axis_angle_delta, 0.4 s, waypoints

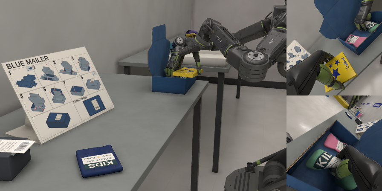R 568 -42 22, 0 1 -100, -1 100 1, 6, tips 15 28 125, 21 47 125, 4 50 125, -12 47 121, -27 49 110. L 435 258 152, 1 1 -100, -98 21 0, 92, tips 15 8 124, 20 -100 126, 4 -98 125, -12 -98 122, -28 -95 107. Base. Camera 131 1619 466, 34 -89 -30, -94 -35 -1

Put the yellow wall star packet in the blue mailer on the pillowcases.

right position: 0.0 0.0 0.0; gripper: 8.6; thumb: 0.0 -3.6 0.0; index: 0.1 5.5 0.1; middle: 0.0 4.9 0.2; ring: -0.3 4.7 0.4; little: -0.5 3.5 0.0
left position: 0.0 0.0 0.0; gripper: 7.6; thumb: -0.1 -1.0 0.2; index: 0.0 0.4 0.1; middle: 0.0 0.5 0.0; ring: 0.0 0.2 0.0; little: 0.0 -0.1 -0.1
base: 0.0 0.0 0.0
